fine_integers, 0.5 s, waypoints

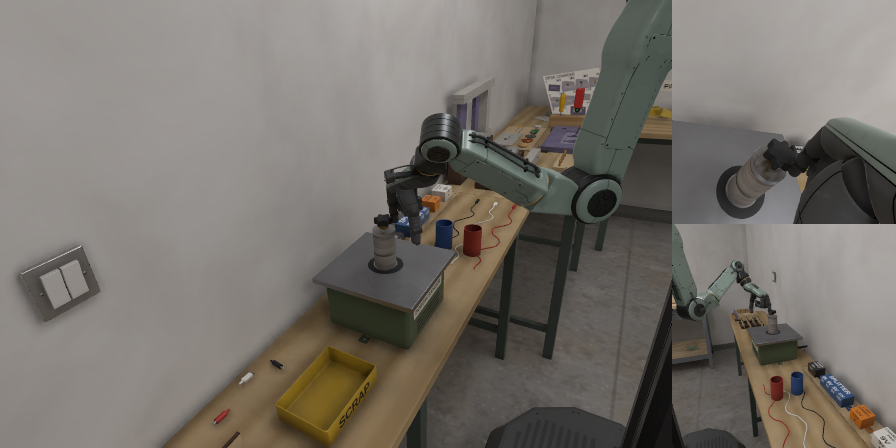R 467 186 1060, 0 0 -100, 78 -63 0, 65, tips 19 -1 149, 16 115 150, 8 52 90, -13 48 79. Camera 81 964 1507, 53 -72 -44, -83 -55 -9
46677,18551,106010,-28317,-13555,70,6532,1901,-79,14873,1579,11497,15003,804,5228,8953,-1328,4843,7939

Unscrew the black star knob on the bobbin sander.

48155,17307,106062,-28450,-13278,66,6960,1895,-77,14872,2076,12243,14808,804,5227,8962,-1331,4841,7875
